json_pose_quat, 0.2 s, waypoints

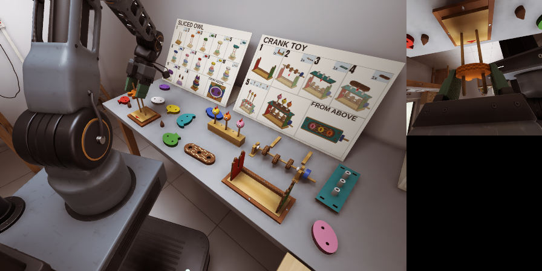R 423 118 870, -50 24 -83, -44 -90 0, 59. Base. Camera -122 -317 1227, 71 23 -67, 29 -96 -2
{"arm": {"position": [0.423, 0.118, 0.870], "rotation": [0.066, -0.933, 0.217, 0.281], "gripper": 0.059}, "base": [0.000, 0.000, 0.000]}

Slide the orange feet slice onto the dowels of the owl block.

{"arm": {"position": [0.425, 0.118, 0.861], "rotation": [0.081, -0.908, 0.212, 0.352], "gripper": 0.056}}
